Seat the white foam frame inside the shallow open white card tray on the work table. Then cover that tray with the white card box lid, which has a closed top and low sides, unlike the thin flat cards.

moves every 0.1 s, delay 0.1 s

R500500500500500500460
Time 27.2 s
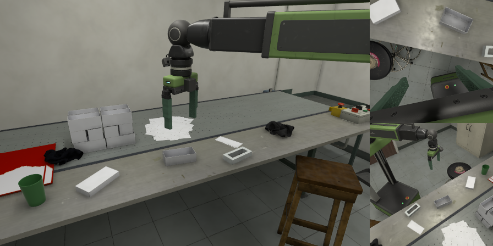C523 R498571420500600500564500577110e520504408

R505500505500501500460
R514500512500502500460
R526500524500503500473
R538500534500504500500
R546500542500505500500
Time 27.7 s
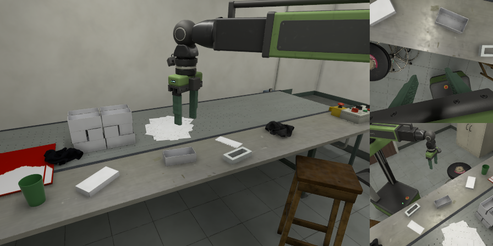C523 R503571424500600500565500576063e523504411

R550500545500506500500
R551500547500506499500
R552500547500506499500
R552500547500505499500
R552500547501506500500
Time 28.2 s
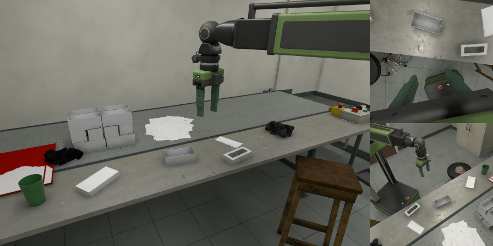C523 R522571443500600499571501570063e540504425

R552500547501506500500
R552500547501506499500
R552500547500506499500
R552500546500506499500
R551500546500506499500
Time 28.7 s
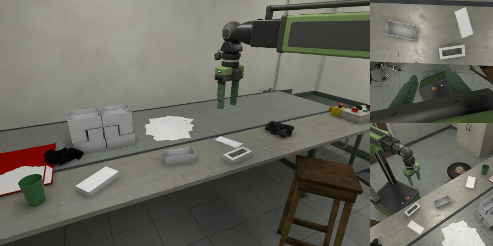C523 R543571462500600499577501564063e558504441

R549500544501505499500
R542500538501505499500
R532500529
R520500519
R511500510
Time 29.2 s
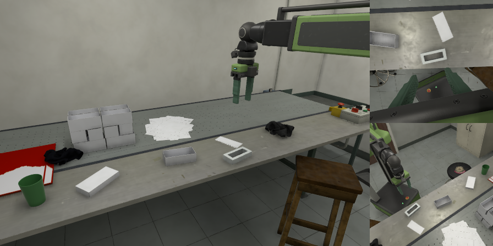C523 R561571477500600500581500559063e572504455

hold
hold
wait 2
R500501500
R500505500e500505500
R500510500e500510500
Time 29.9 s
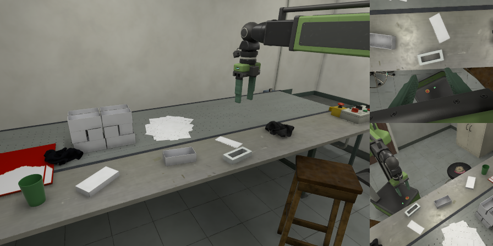C523 R562571479501600500581500559063e574504457

R499517500e500517500
R499523500e500523500
R500528500e500527500
R500534500e501529500
R500537500e501530500
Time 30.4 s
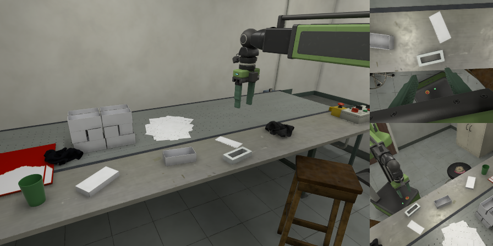C523 R562578479501600500581500559063e574511457

R500537500e500530500
R500537500e500530500
R500536500e500530500
R500537500e500530500
R500537500e500530500
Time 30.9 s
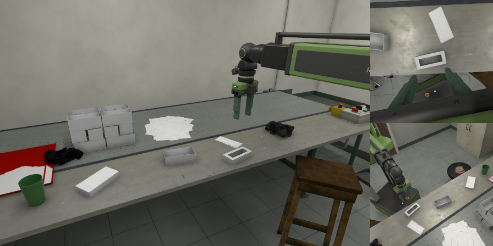C523 R562591479500600500581500559063e574524457

R500537500e500530500
R500537500e500530500
R500536500e500530500
R500536500e500530500
R500537500e500530500
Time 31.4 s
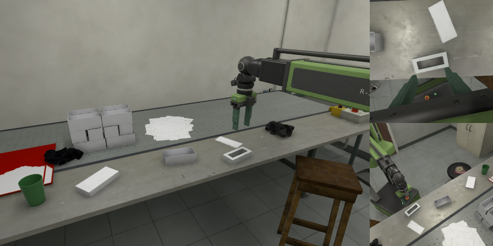C523 R562603479501600500581500559063e574536457

R500536500e500530500
R500536500e500530500
R500537500e500530501
R500536500e500530501
R500536500e500530501
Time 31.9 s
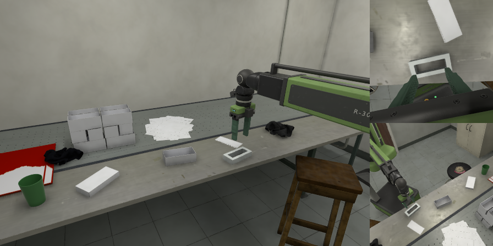C523 R562616479501600500581500559063e574549457

R500536500e500530501
R500534500e500530501
R500530500e500530501
R500524500e500524501
R499516500e500516501
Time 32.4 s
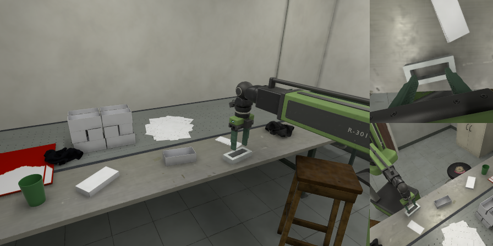C523 R562628479500600500581500559063e574561457

hold
hold
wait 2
R500501500
R500507500e501507500
R500514500e501515501
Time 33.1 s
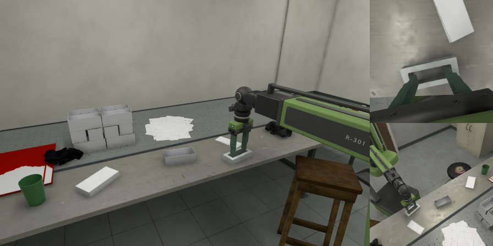C523 R562632479500600500581500559063e574565457

R500521500e501521501
R500522500e501522501
R500516500e501516501
hold
hold
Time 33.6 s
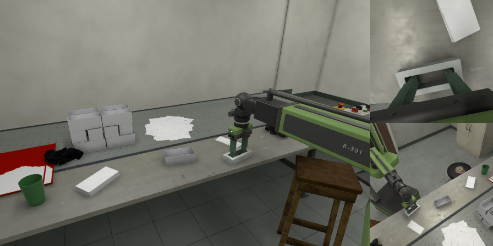C523 R562639479500600500581500559063e574572457

hold
R500500500500501500515
hold
hold
hold
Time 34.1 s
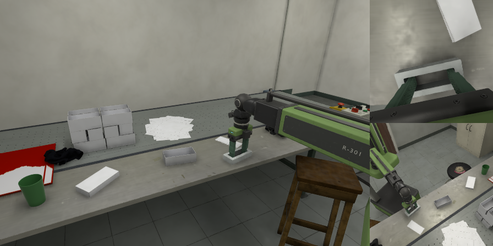C523 R562640479500600500581500558078e574573457

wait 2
R500499501
R500494501e500494501
R500485500e500485501
R500475500e500477500
R500467500e500472500
R500464500e500470500
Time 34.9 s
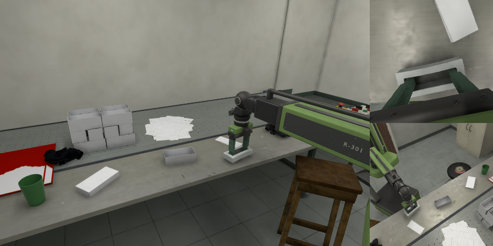C523 R562636479500600500581500558078e574569457

R500464500e500470500
R500468500e500470500
R500475500e500476500
hold
hold
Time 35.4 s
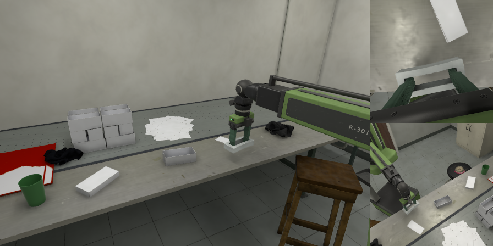C523 R562624479500600500581500558078e574557457

hold
hold
R488500499500501500500
R474500498500503500500
R455500496500506500500
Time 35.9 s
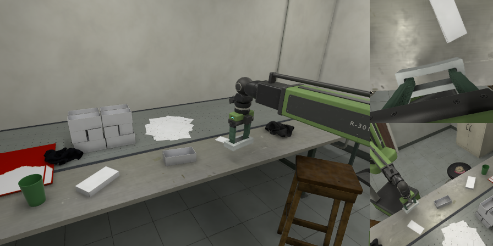C523 R561622479500600500582500558078e574555457

R440500495500509500500
R432500495500510500500
R428500494500511500500
R427500494500511501500
R426500494500511501500
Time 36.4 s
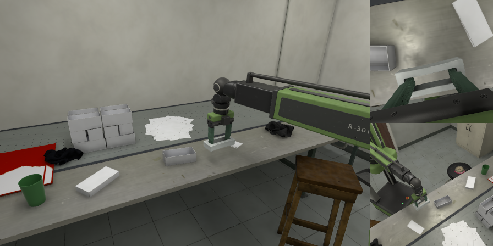C523 R536622477501600500588499547078e554555457

R426500494500510501500
R427500494500510501500
R429500494500510501500
R433500494500510501500
R445500495500508501500
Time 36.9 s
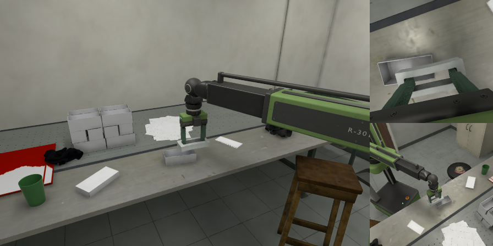C523 R507622474501600500594499534078e527555457

R460500496500506501500
R477500498
hold
hold
hold
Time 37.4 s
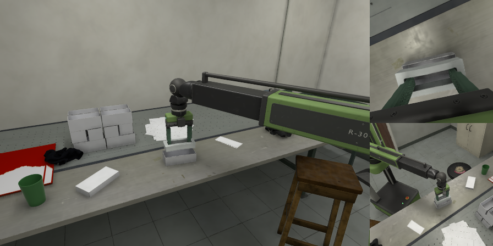C523 R494622473500600500596500527078e513555456

hold
R500501500
R500505500e500505500
R500513500e500513500
R500523500e500521500
R500531500e500527500
R500535500e500529500
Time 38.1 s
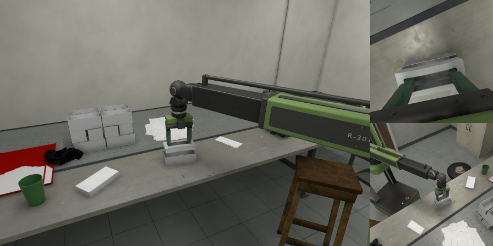C523 R494626473500600500596500527078e513559456

R500536500e500530500
R500532500e500530500
R500525500e500525500
hold
hold
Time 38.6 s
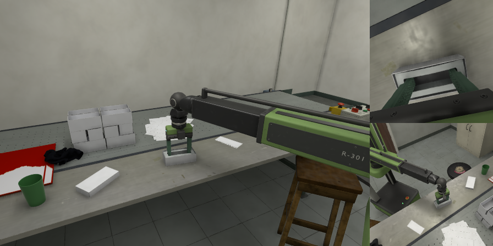C523 R494638473500600500596500527078e513571456

hold
hold
R500500500500500500490
R500500500500500500490
R500500500500500500495
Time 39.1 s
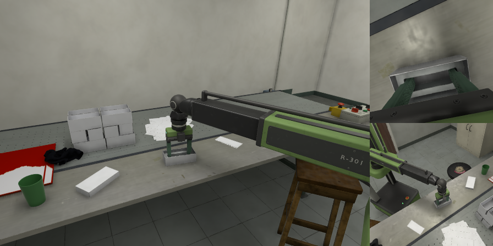C523 R494639473500600500596500527072e513572456

hold
hold
hold
R500498500
R500491500e499492500
R500482500e499483500
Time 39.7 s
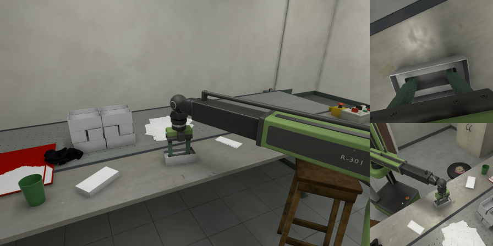C523 R494639473500600500596500527067e513572456

R500474500e499475500
R500470500e499471500
R500471500e500472500
R500478500e500479500
R500488500
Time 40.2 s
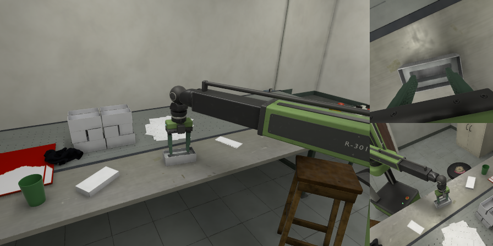C523 R494629473500600500596500527067e513563456

hold
hold
hold
R492500498501498500493
R483500496503495501500
R470500493505491501500
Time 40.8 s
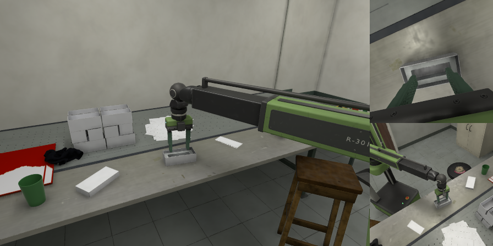C523 R494627473500600500596500528061e512560456

R461500490507488502500
R453499488507487503500
R449499486508486504500
R446498485508486504500
R446497485508485504500
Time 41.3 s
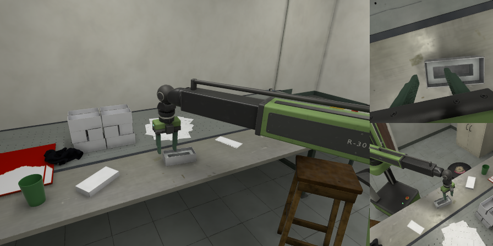C523 R478627469497600508591500542060e501560448

R444496484507485505500
R443496482507485505500
R442496481507486505500
R440495480507486506500
R440495479507486506500
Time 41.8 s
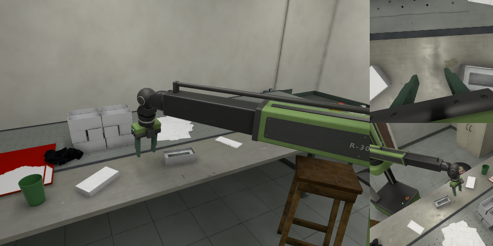C523 R456626462488598517580499560060e485560438

R439494477506485507500
R438494475506485507500
R438493474506485507500
R437493473506485507500
R437492472505486507500
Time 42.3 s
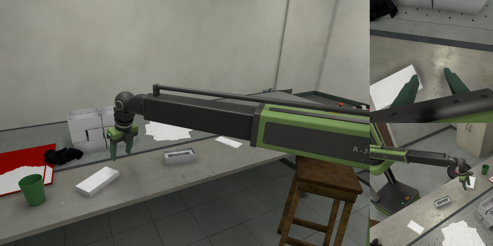C523 R431623453476595522567500575060e469560427

R438492471505486507500
R441492471504487507500
R452493475503489506500
R465495481502492505500
R480497489
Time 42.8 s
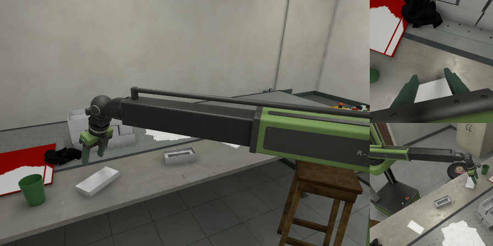C523 R407621441464591522552499586060e454560417

R491498495
hold
hold
hold
R500502500
R500509500e500509500
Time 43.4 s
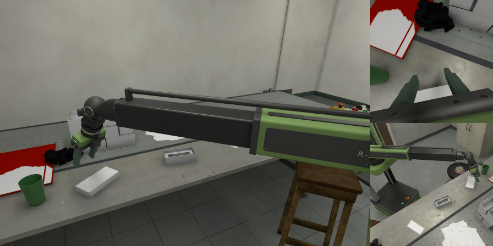C523 R402620438461589522548500588060e452560415

R500518500e500518500
R500526500e499525500
R500529500e500529500
R500526500e500527500
R500519500e500519500
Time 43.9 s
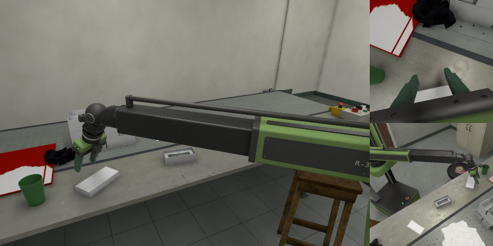C523 R402627438461589522548500588060e452567415

hold
hold
hold
hold
hold
R500505501e500505500
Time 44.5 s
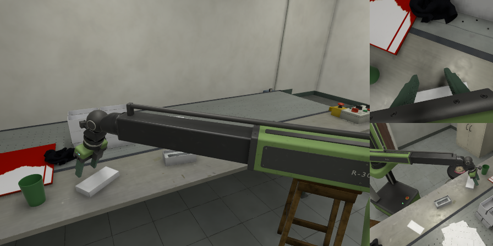C523 R402631438461589522548500588060e452572415

R500512501e500513500
R500518500e500519500
R500518500e500519500
R500512500e500512500
hold
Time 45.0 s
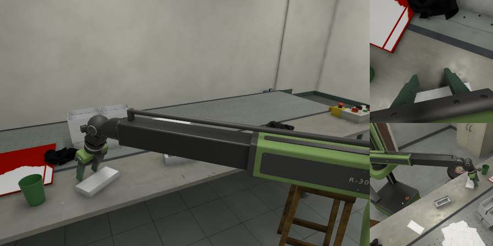C523 R402637438461589522548500588060e452576415

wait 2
R501500499
R507500496
R514500492
R524500487
R532500482
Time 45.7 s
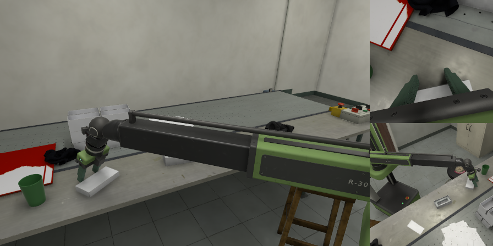C523 R404637437461589522548500588060e454578414

R536500480
R536500480
R529500484
R521500488
R512501493
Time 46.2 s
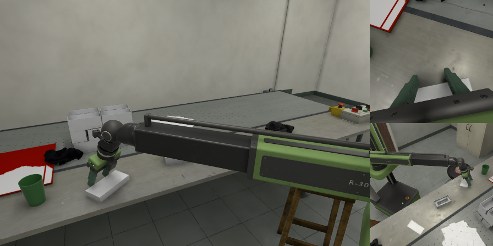C523 R417637430460589522548500588060e467578407

hold
hold
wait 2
R500498500
R500491500e501491500
R500481500e501483499
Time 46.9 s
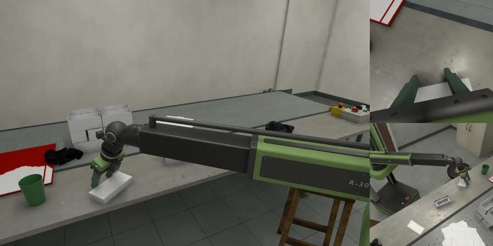C523 R420637428461589522548500588060e470577406

R500473500e502475499
R500469500e502471499
R500471500e500471500
R500478500e500478500
hold
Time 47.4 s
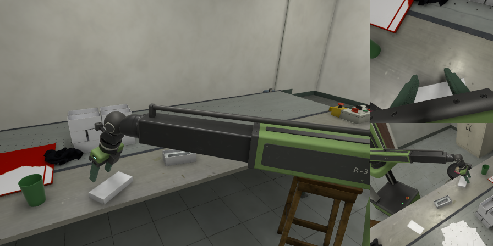C523 R420628428460589522548500588060e470568406

hold
hold
hold
R499501496500496499532
R498503492499491498500
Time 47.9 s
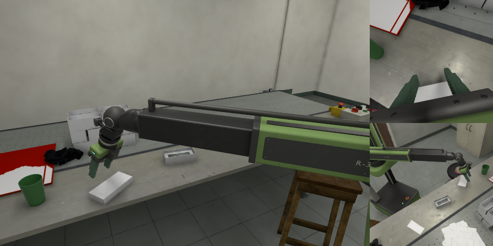C523 R420625428461589522548500588060e470565406

R498504486498485496500
R498506482498481495500
R499506479498478494500
R500506479498477493500
R503506480498476493500
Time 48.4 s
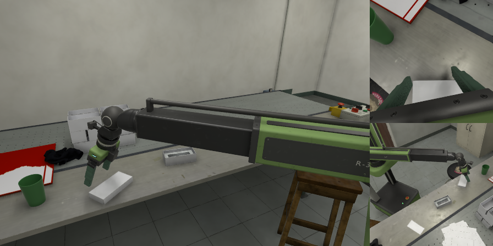C523 R419627422462592511527499596092e468565406

R505506482498476493500
R506506484499476493500
R507505486500477493500
R508505488500477493500
R510505490501477493500
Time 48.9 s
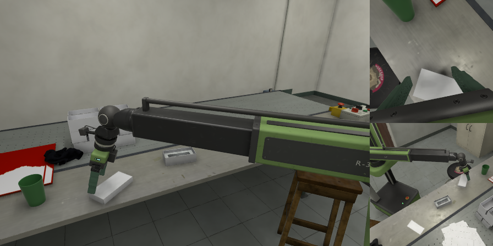C523 R421629415470595499494499600092e465565408

R511504493501476493500
R511504495501476493500
R511504497502476493500
R511503499503477493500
R511503502503477493500
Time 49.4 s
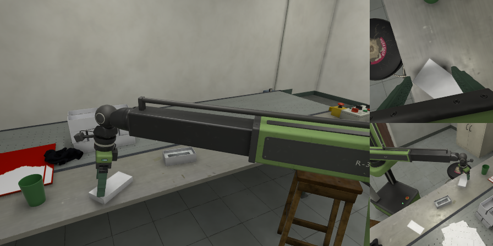C523 R426631413481598493461500592092e462565409

R511503504503477493500
R510502506504476494500
R509502508504476494500
R508501510505476495500
R507501512505477495500
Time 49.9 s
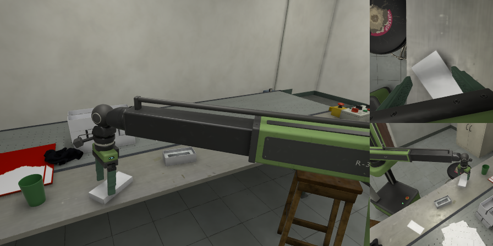C523 R430632415492599493433500575092e459565411

R506501513505477495500
R504500514505479496500
R502500512505483497500
R501500509504488498500
R501500505502493498500
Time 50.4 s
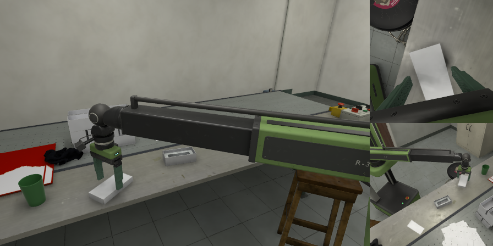C523 R432632420499600499415500552092e456565412

R500500503501496499500
R500500501
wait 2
R500501500
R500505500e500506500
R500513500e500513500
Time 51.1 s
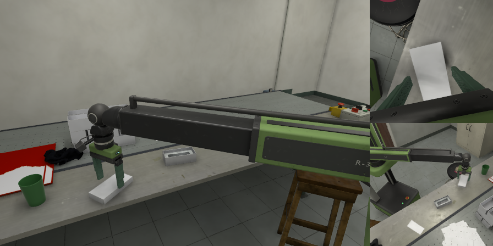C523 R432632421500600500412500548092e455565412

R500519500e500520500
R500521500e500522500
R500516500e500517500
R500509500
hold
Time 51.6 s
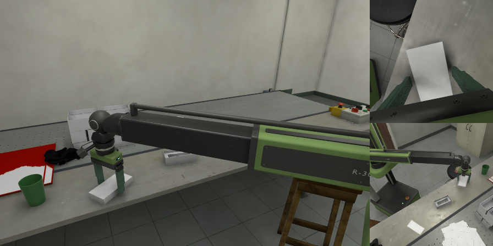C523 R432638421500600500412500548092e455571412

hold
R500500500500500500480
hold
hold
hold
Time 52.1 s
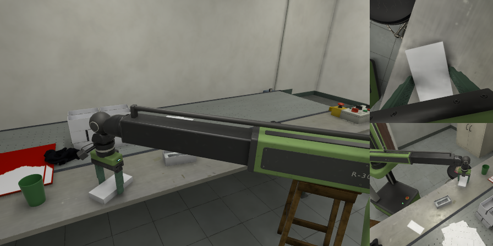C523 R432639421500600500412500548074e455572412

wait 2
R500499500
R500494500e500494500
R500486500e500486500
R500476500e500479500
R500470500e500473500
R500468500e500471500
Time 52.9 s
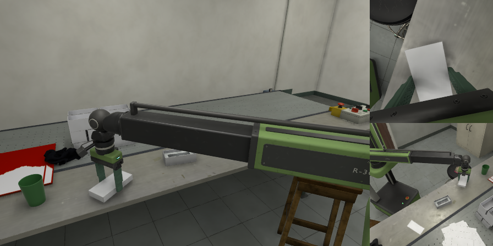C523 R432636421500600500412500548073e455569412

R500472500e500472500
R500480500e500480500
hold
hold
hold
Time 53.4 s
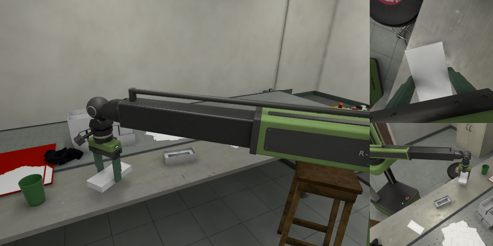C523 R432626421500600500412500548073e455559412

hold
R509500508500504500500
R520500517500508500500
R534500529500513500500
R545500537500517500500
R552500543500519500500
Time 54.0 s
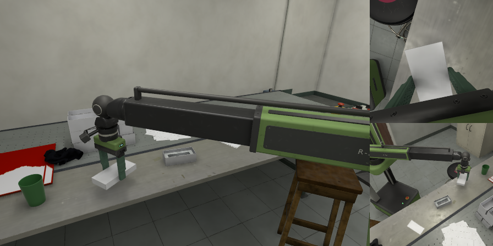C523 R437626425500600500416500554073e460559416

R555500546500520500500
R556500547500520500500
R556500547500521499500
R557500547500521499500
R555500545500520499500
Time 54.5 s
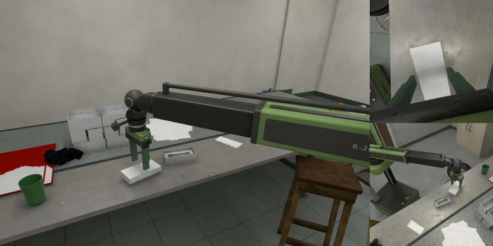C523 R458626443499600500434500575072e481559431

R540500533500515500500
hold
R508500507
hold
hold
